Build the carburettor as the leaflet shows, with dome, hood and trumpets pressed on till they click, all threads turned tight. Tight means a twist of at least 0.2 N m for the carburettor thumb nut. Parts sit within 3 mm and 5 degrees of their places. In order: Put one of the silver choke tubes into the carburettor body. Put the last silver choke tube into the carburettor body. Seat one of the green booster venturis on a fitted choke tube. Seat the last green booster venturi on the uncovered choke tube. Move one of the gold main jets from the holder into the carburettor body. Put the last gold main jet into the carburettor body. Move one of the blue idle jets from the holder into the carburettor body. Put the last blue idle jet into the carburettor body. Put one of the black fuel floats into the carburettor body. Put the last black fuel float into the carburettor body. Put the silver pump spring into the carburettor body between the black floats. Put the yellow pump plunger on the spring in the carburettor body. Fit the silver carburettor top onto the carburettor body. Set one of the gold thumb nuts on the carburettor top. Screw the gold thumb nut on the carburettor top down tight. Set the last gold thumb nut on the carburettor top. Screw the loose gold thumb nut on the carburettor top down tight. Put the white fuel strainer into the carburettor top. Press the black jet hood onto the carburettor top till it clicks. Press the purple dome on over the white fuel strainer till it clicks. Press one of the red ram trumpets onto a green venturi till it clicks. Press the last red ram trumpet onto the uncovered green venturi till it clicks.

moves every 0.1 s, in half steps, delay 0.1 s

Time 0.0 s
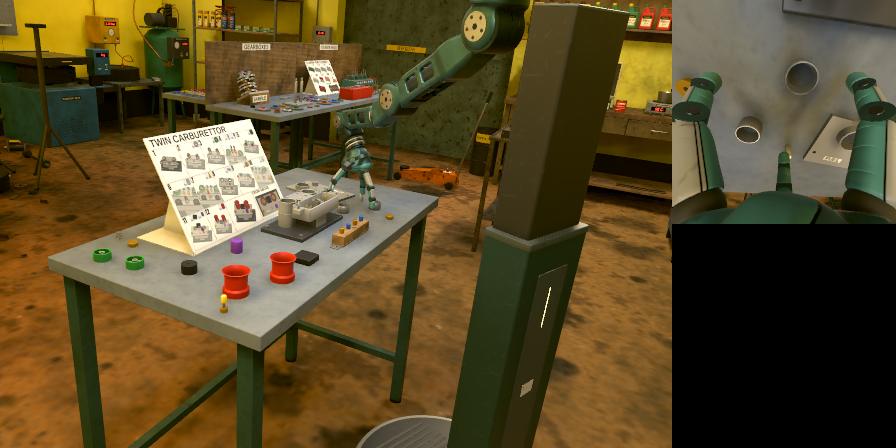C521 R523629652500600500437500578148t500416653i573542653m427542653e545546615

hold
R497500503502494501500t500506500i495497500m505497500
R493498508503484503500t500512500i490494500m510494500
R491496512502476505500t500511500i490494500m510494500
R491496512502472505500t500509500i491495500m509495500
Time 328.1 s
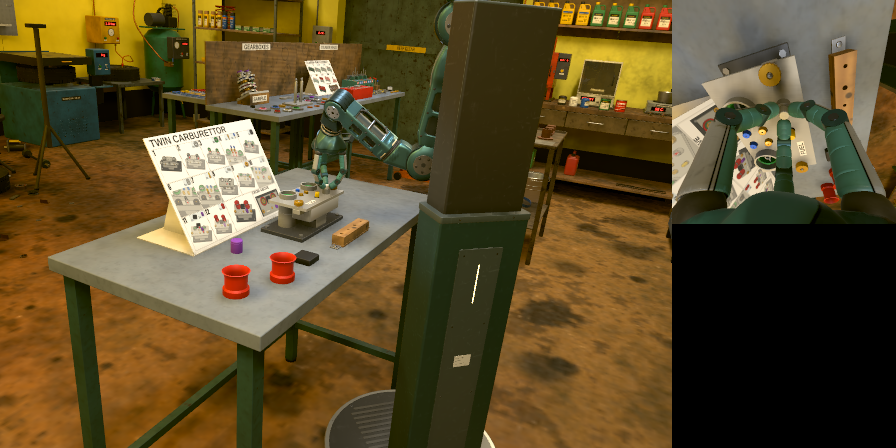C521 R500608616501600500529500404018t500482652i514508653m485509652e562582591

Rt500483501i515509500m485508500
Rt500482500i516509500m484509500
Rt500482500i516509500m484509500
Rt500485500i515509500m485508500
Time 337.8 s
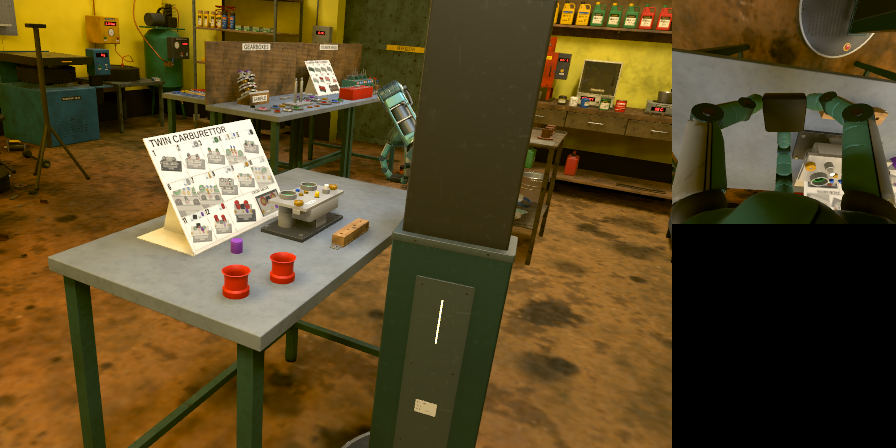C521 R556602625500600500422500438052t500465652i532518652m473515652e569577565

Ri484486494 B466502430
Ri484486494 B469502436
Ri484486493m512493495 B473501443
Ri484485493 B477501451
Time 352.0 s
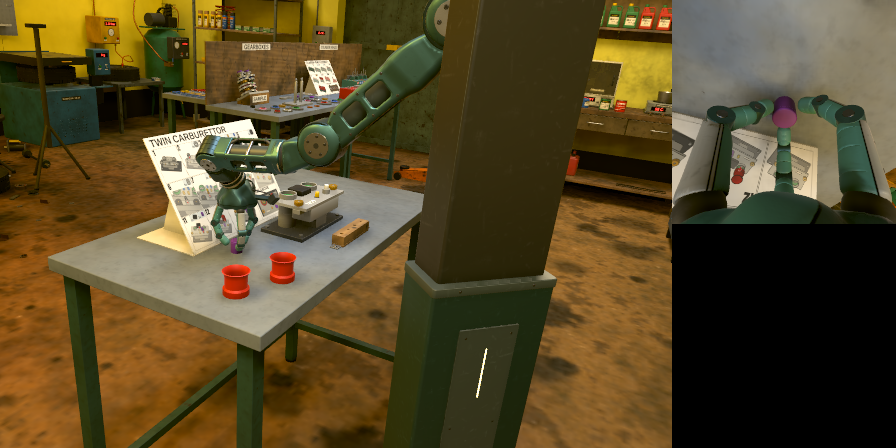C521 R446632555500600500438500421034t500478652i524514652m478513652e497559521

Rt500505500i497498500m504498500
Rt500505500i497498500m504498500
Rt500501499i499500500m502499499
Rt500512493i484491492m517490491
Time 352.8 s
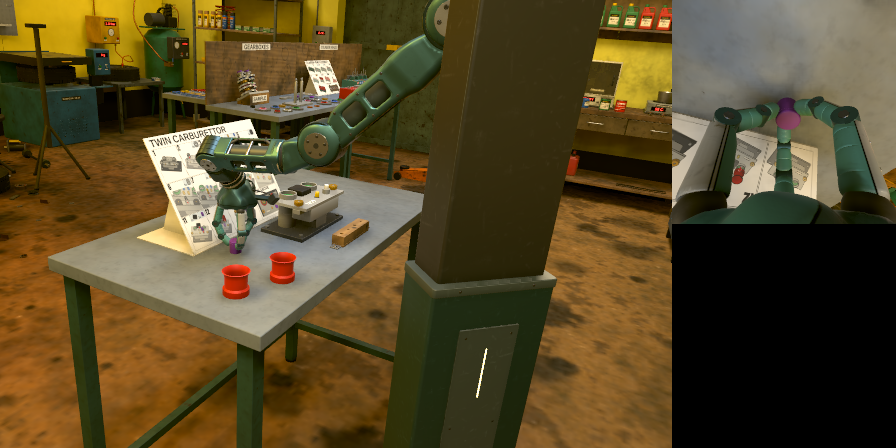C521 R446632555500600500438500421022t500485651i519511651m482510652e497559521

R512462513m537479469
R532450535500502500500m537479470
R550442556
R560440569500502500500
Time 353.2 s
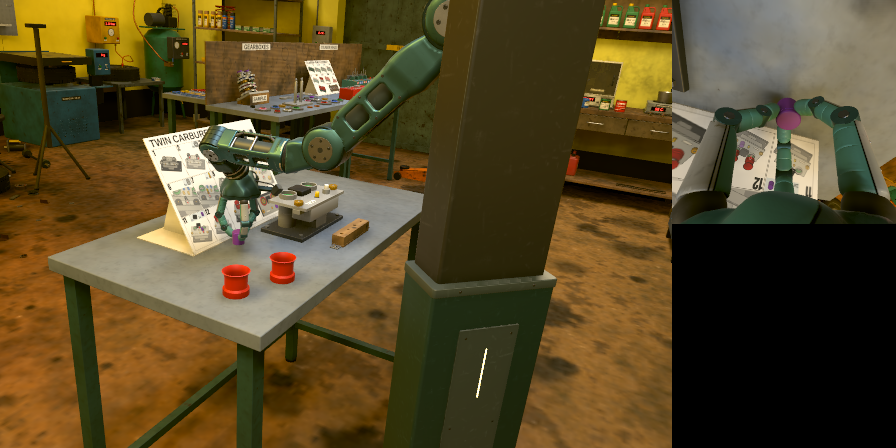C521 R449625558500600500438500421022t500486650i520511651m482510651e500562522

R563440572
R565440573501502498500
R563438572501504498500
R565442573
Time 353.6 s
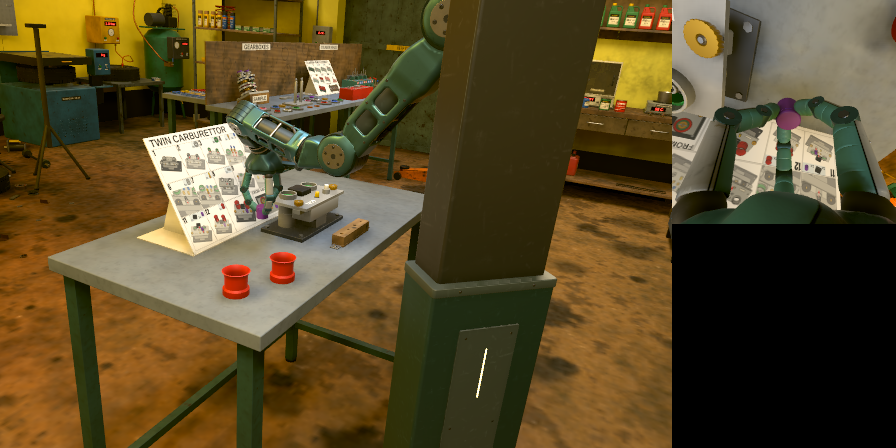C521 R464611575500600500437500422022t500486650i520511651m482510651e509566529

R566448575500502500500
R569462580500502500500
R572474584500504500500
R574484584
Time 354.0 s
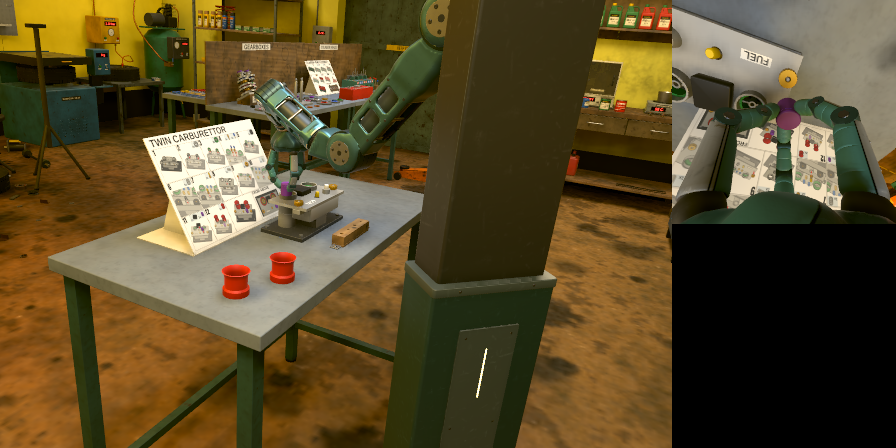C521 R478601591500600500435500424022t500486650i520511651m482510651e514565538

R574486584501502498500t500527483i463479471
R572488584501502498500i463479471m538480469
R569492579
R555500560502502501500i463480471m538480469
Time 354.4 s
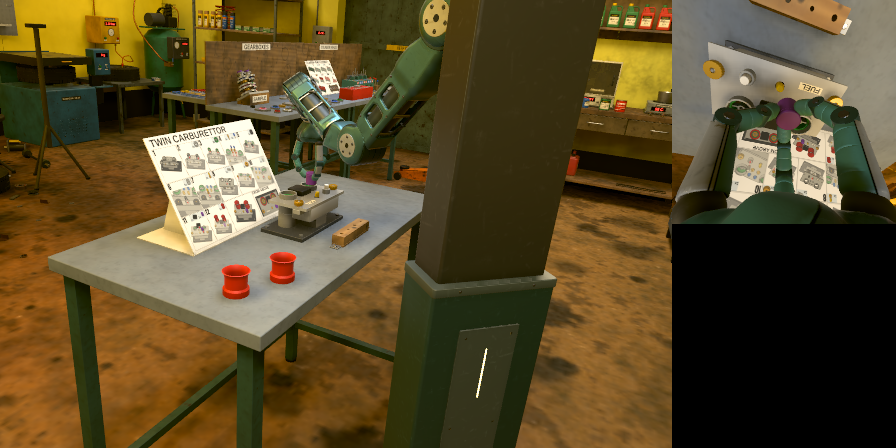C521 R493598609500600499434500425022t500485651i519511651m482510651e520562547

R536508541i462480471m538480469
R517508519i462480471m538480469
R504502506501502498500i462480471m538480469
Ri462480471m538480469
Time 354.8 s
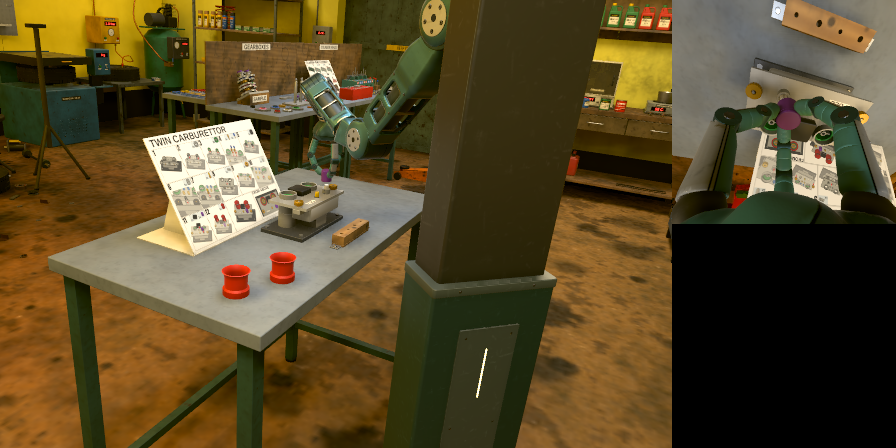C521 R500600616500600500433500425022t500485651i519511651m482510651e522561550

Ri462480471m538480469
R500500500i462480471m538480469
R503502503i462480471m538480469
R504504506i462480471m538480469
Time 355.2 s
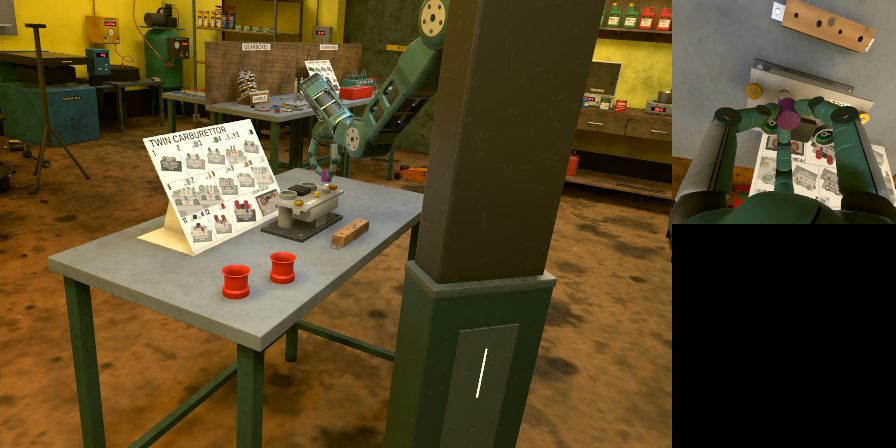C521 R500599616500600500433500426022t500485651i519511651m482510651e522561550

R502506505i462480471m538480469
R501510504i462480470m538480469
R501514503i462480470m538480469
R502518501i462480470m538480469
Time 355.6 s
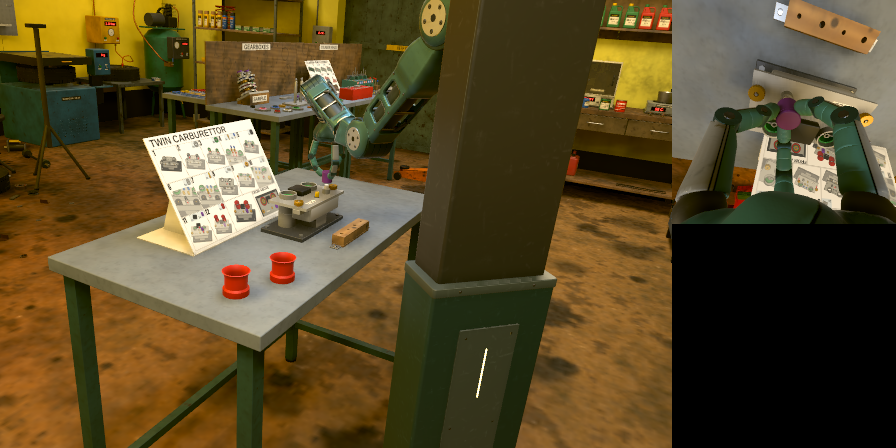C521 R500601617500600500433500426022t500485651i519511651m482510651e522561550

R501522498i462480470m538480469
R500528500i462480470m538480469
R500528500i462480470m538481469
R500524500i462480470m538481468
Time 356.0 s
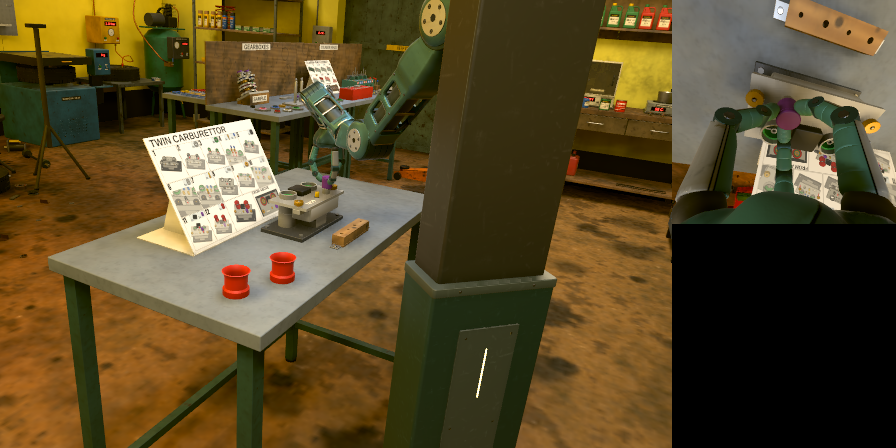C521 R501606617500600500433500426022t500485651i519511651m482510651e523562550

R501522498i462480470m538481469
R500520500i462480470m538481469
R501520498i462480471m538481470
R501526498i462480471m538481470
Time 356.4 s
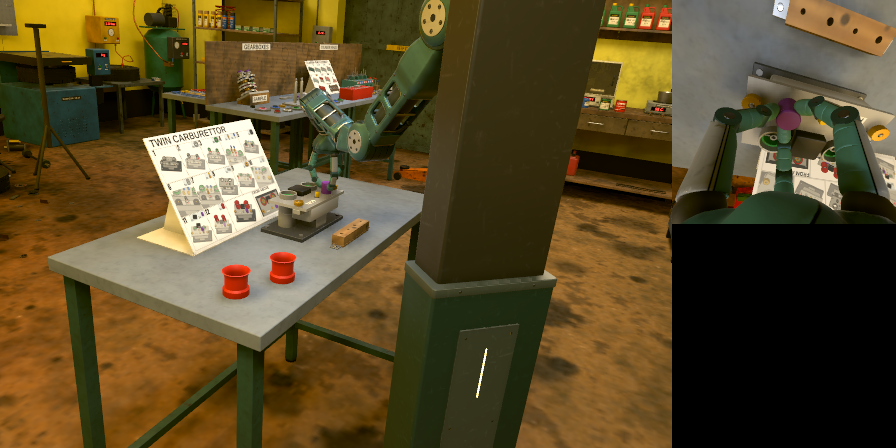C521 R500609617500600500433500426021t500486650i520511651m483510651e523562549

R500530500i462480471m538481470
R500534500t500528481i464479472m536479471
hold
R501532498
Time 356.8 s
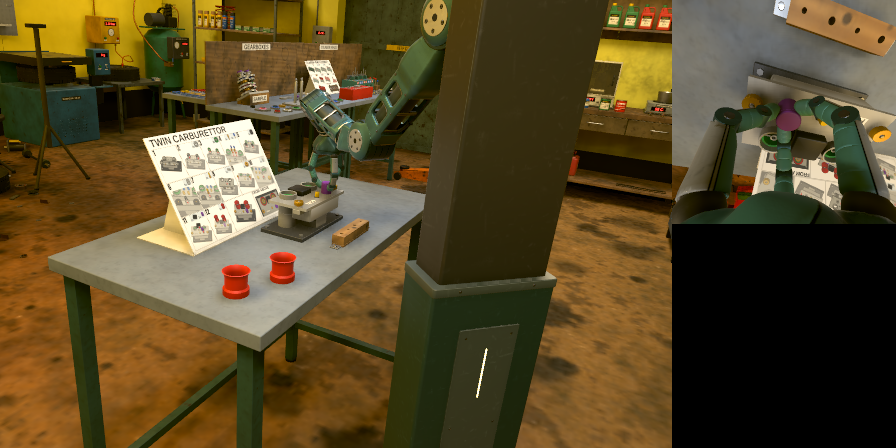C521 R500609618500600501433501426021t500486650i520511650m483510650e523562549

hold
hold
R501518498
R501506496
R501498498
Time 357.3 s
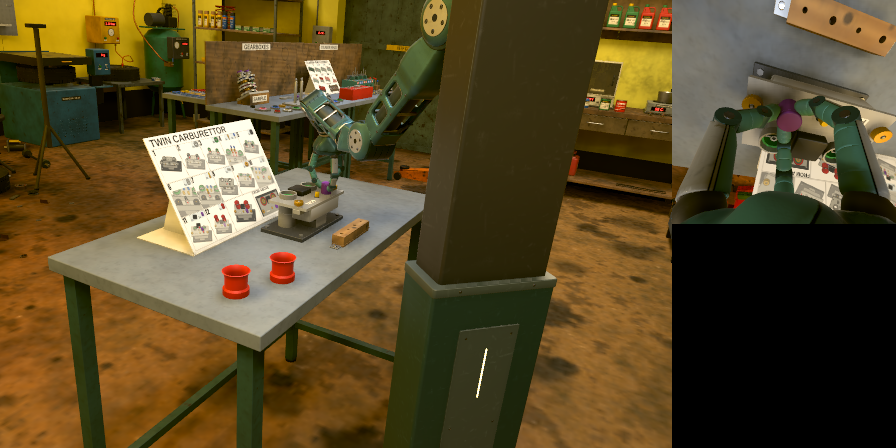C521 R501610618500600501433500426021t500487649i520512650m483510651e523562549

R501494498
R501492496
hold
hold
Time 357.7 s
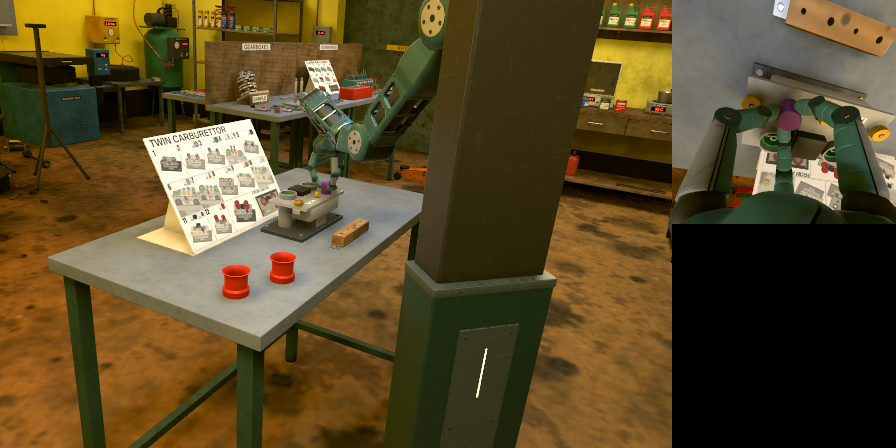C521 R501609618500600500433500426021t500486650i520512651m483510651e523563549

R501494498t500521488i471483481m529483480
R501496498t500507496i489494495m511494495
Rt500499500i500500501m500500501
R501496496t500499500i501500500m499500500
R499482491500498500500t500499499i501501499m499500499
R497468486500496500500t500499499i501501499m499500499
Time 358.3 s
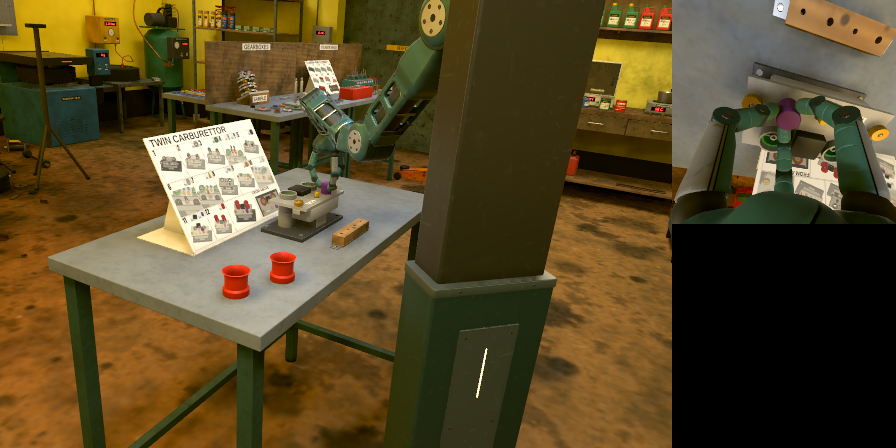C521 R501609617500600500433500426027t500483651i521512652m480512653e523563549

R498472489t500499499i502501500m500500499
R500488494i501500500
R501498498t500494501i500500501m499501500
Rt500493502m498501501
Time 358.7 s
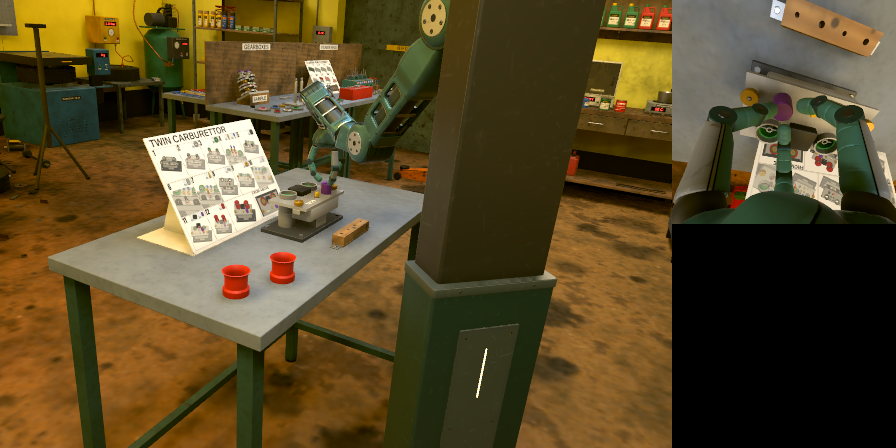C521 R500604615500600500434500425029t500482650i523513651m479512652e523563548

Rt500494502i500500501
Rt500496502
R499500502t500498501m499501500
hold
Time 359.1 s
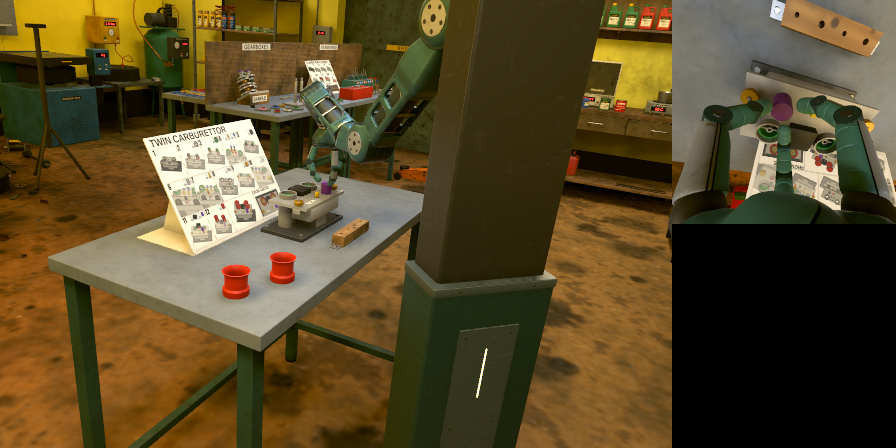C521 R500604616500600500434500425035t500475652i523513652m478513652e523563548

R501500503t500499500
hold
hold
hold
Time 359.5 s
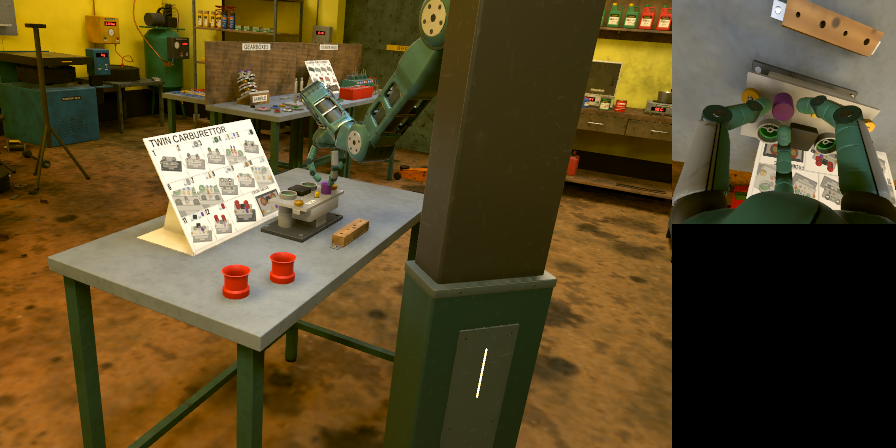C521 R500604616500600500434500425036t500473653i523513652m477513652e523563549

R491486461500490500500t500494500i505503500m495503500
R480474420500480500500t500489500i510506500m490506500
R475486395500476500500t500485500i514508500m486508500
R475506389500474500500t500487500i513507500m488507500
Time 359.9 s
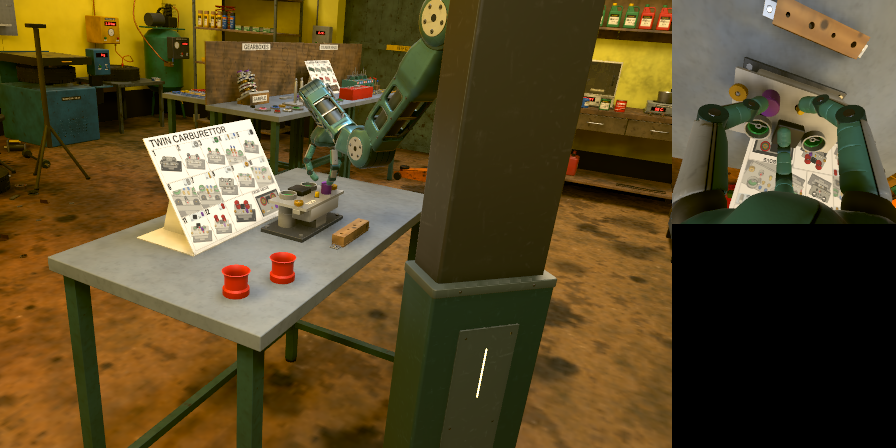C521 R498602609500600500439500421047t500467653i527516652m473516652e523566543

R475520389498474499500
R476522391498474499500
R475524393498474499500
R473526392498474499500
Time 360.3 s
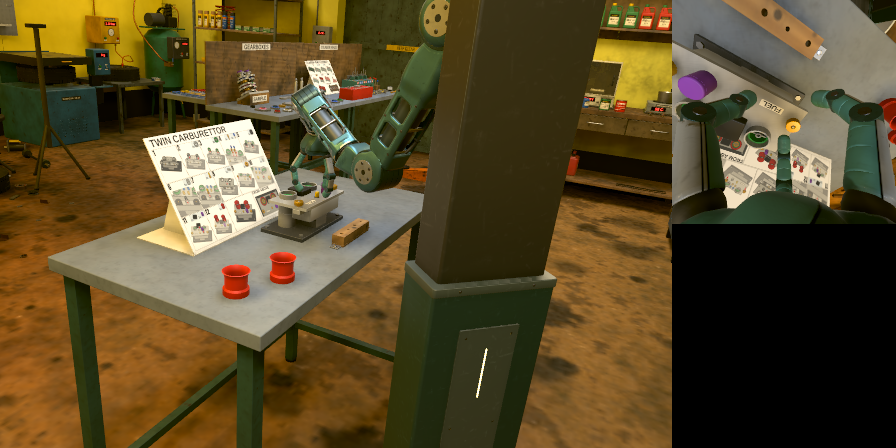C521 R493604585500600501455501411073t500455653i539522652m461522652e527575527

R473526392497474501500
R476526391499474502500
R475526393499474502500
R475526393498474499500
